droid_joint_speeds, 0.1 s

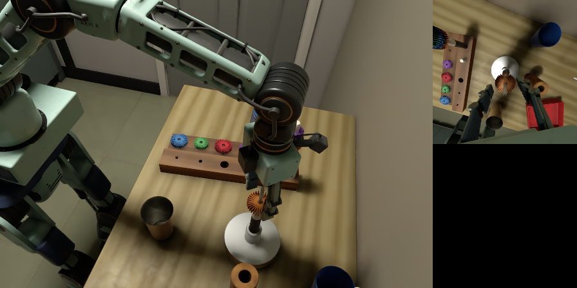R joints 1 45 -3 63 3 73 -41, 652 -24 220, 0 1 -100, 61 -79 -1, 64. Torso joints 440. Base. Camera 663 -387 808, -18 61 -77, 96 30 1

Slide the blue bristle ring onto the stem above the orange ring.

[-0.06, -0.64, 0.00, 0.98, -0.03, -0.34, 0.04, 0.54, -0.001, 0.000, 0.000, 0.00]
